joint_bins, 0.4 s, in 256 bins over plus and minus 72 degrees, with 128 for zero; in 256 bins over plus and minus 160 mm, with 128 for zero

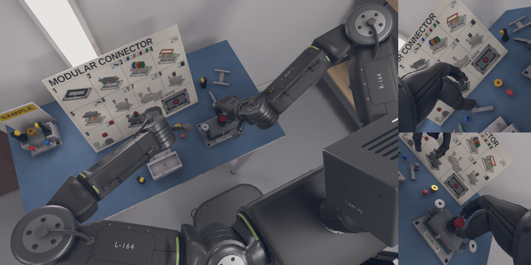R joints 110 22 -117 132 52 -70 107, 404 -5 968, 0 0 -100, 97 25 0, 29, tips 12 19 105, 20 60 105, 6 60 106, -8 34 55, -18 33 50. L joints 115 61 -125 132 52 -59 78, 463 198 977, 0 0 -100, -99 10 0, 45, tips 13 -11 104, 20 -68 105, 5 -68 105, -8 -34 55, -18 -33 50. Torso joints 724. Base. Camera 151 245 1711, 30 -19 -94, -44 -90 4

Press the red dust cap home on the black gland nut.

127 128 127 128 127 128 128 92 128 128 128 128 128 128 128 128 128 128 128 128 128 128 128 128 128 128 128 128 128 128 143 128 128 128 128 128 128 128 128 128 128 128 128 128 128 128 128 128 128 128
